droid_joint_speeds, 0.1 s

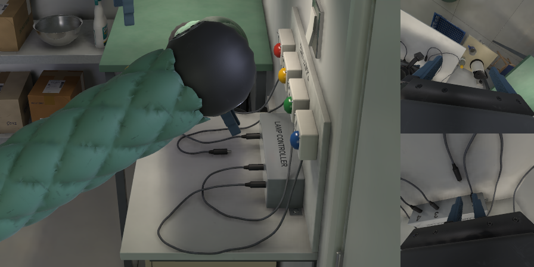R joints 118 6 -114 98 -89 73 -73, 757 178 66, 40 -12 -91, 29 96 0, 23. L joints -7 127 22 118 128 -83 36, 579 404 264, 0 0 -100, 0 100 0, 110. Torso joints 589. Camera 344 -971 789, 24 82 -52, 96 -29 -2

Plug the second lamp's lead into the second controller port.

[0.01, 0.03, 0.00, 0.24, -0.08, -0.02, 0.16, 0.79, -0.02, 0.00, 0.00, -0.01, 0.00, 0.00, -0.01, 0.00, 0.001]
